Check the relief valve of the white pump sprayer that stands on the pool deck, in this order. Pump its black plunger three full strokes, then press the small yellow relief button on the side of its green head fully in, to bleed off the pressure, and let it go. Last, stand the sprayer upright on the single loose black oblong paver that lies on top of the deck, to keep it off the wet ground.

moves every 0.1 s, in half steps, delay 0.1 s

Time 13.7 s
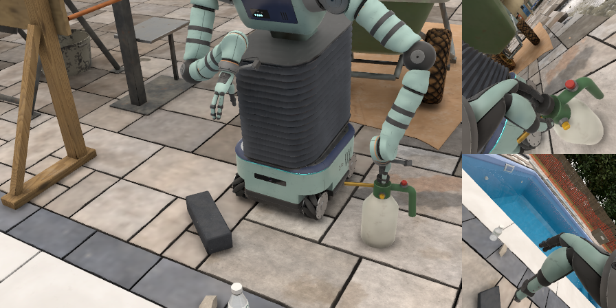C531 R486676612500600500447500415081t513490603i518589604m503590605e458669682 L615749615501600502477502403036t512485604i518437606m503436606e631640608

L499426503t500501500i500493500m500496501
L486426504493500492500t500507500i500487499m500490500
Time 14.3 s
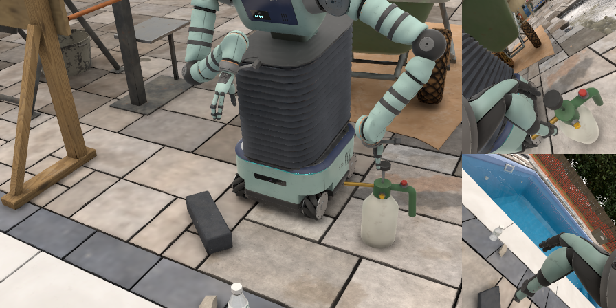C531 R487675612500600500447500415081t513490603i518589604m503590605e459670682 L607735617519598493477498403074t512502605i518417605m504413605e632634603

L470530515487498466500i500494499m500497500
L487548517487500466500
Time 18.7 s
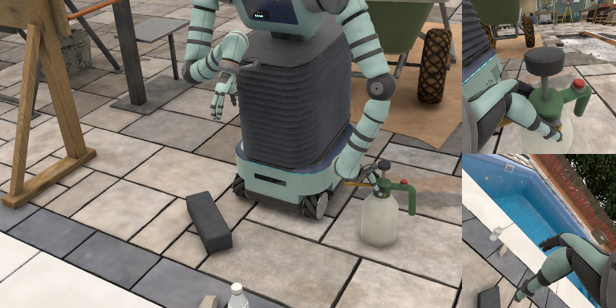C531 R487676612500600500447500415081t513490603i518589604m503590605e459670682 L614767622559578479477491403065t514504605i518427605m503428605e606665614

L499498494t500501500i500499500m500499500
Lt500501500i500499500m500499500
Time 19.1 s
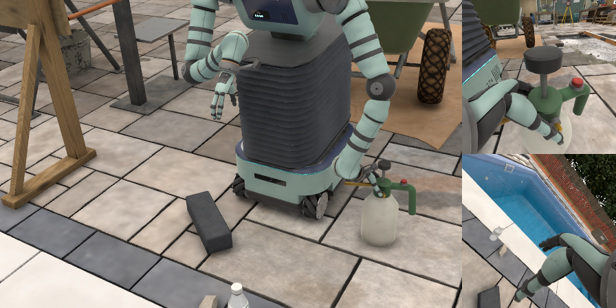C531 R487676612500600500447500415081t513490603i518589604m503590605e459670682 L614767621559578479477492403073t514508604i518421605m503423605e606665613

L493480500t499501500i500497501m500496500
L488464503t499503499i499492500m500486500
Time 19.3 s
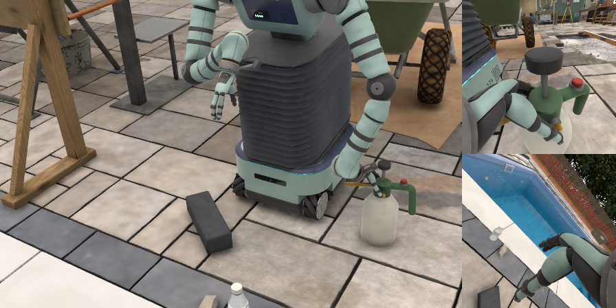C531 R487676612500600500447500415081t513490603i518589604m503590605e459670682 L613765622559578479476491403075t514508604i518419605m503421605e607664613

L486446504501500506500i499492499m501485499
L485434506505500513500t499495501i500500501m501502500
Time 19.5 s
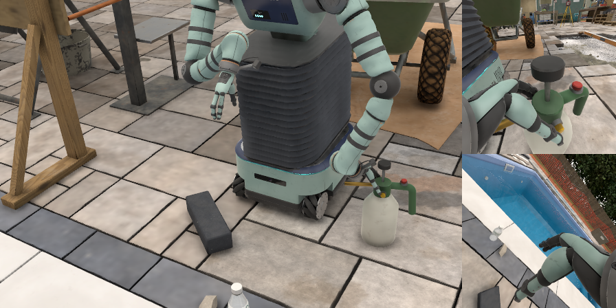C531 R486676612500600500447500415081t513490603i518589604m503590605e459670682 L612760622557579479476491403080t513510604i517414605m503411605e610660609

L491432505509500523500t499492501i500506501m501511500
L498436504511500531500i500507501m500512500
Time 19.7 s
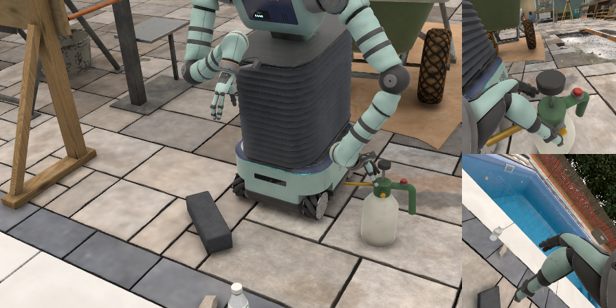C531 R487676612500600500447500415081t513490603i518589604m503590605e459670682 L610753622551584481477492403077t513505604i518416606m504417605e617653606

L506452499513502534500t500495500i500507500m500505500
L514470496514502536500t500496500i500502499m500504500
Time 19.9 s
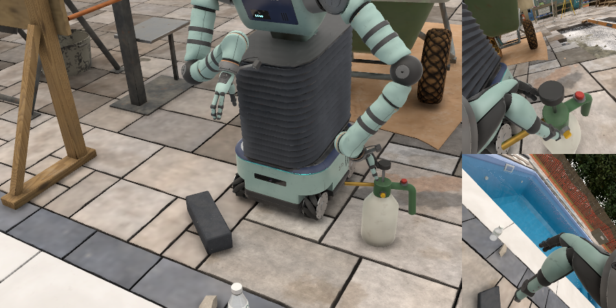C531 R487676612500600500447500415081t513490603i518589604m503590605e459670682 L610748623539591485477494403068t513502605i517421606m504422605e624647605

L519482496514502536500t500496500i500502500
L519488493512502532500m500501500
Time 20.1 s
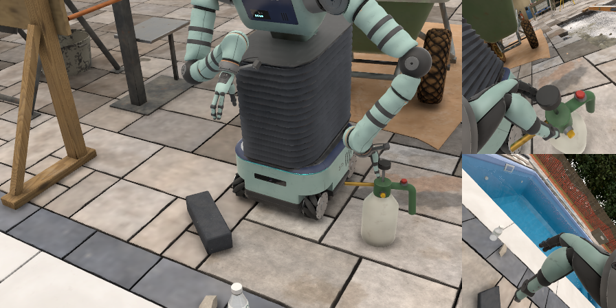C531 R487676612500600500447500415081t513490603i518589604m503590605e459670682 L612746622526596490477496403064t513499605i518422605m504424605e629642606

L511492496507500519500t501486500i500509500m500505499
L504496500t500499500i501500500m500501500
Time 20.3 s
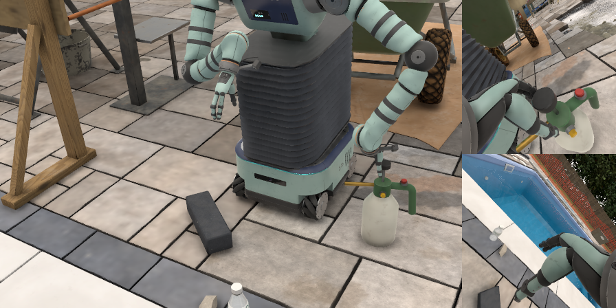C531 R487676612500600500447500415081t513490603i518589604m503590605e459670682 L613746622518598493477497403059t513496605i517424606m504424605e631639606

L501498502501500502500t500489500i500506500m500504500
Lt500505500i500497500m500498501
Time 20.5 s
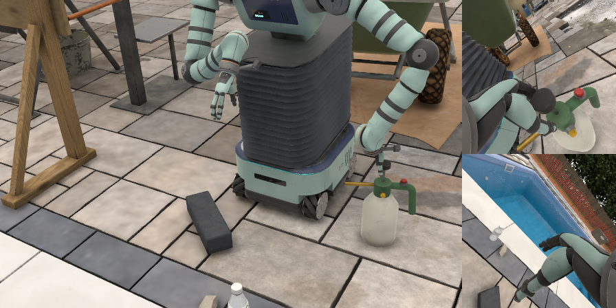C531 R487676612500600500447500415081t513490603i518589604m503590605e459670682 L613746622518598493477497403054t513493605i518426606m504426605e631639606

Lm500498500
Lt500500499i500500499m500503500
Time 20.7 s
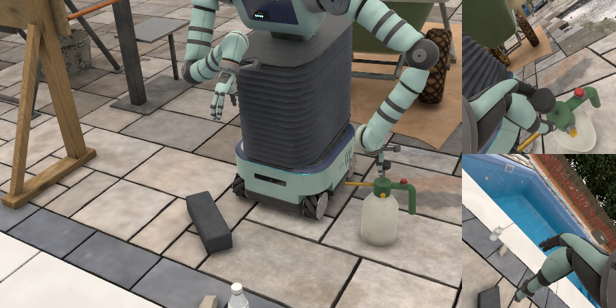C531 R487676612500600500447500415081t513490603i518589604m503590605e459670682 L613746622517598493477497403056t513494605i518425606m504425606e631639606

L504496502502500503500t500498500i500502500m500505500
L506494503503500510500t500497500i500503500
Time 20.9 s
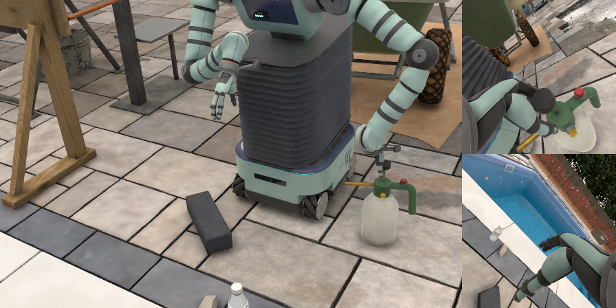C531 R487676612500600500447500415081t513490603i518589604m503590605e459670682 L614746622516598494477498403053t513493605i518426605m504428605e632639606

L512492505506502518500t500501500i500501500m500501500
L516492504508502521500t500492499i500506499m500502499
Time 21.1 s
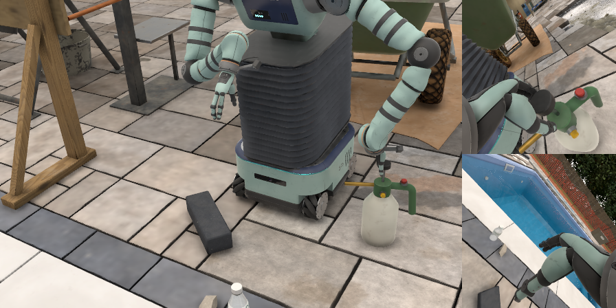C531 R487676612500600500447500415081t513490603i518589604m503590605e459670682 L615745622510599496477498403051t513492605i518428606m504430606e633637607

L514494504506500518500t500499500i500501500m500501500
L510496501504500511500t500497500i500502500m500502500
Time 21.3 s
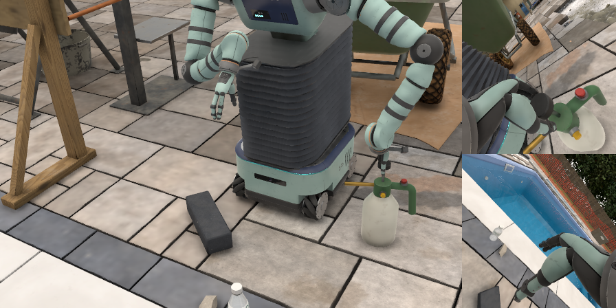C531 R487676612500600500447500415081t513490603i518589604m503590605e459670682 L616745623503600499477499403045t513488604i518431605m504431605e635635608

L504496500501500506500t500502500i500501500m500501500
hold
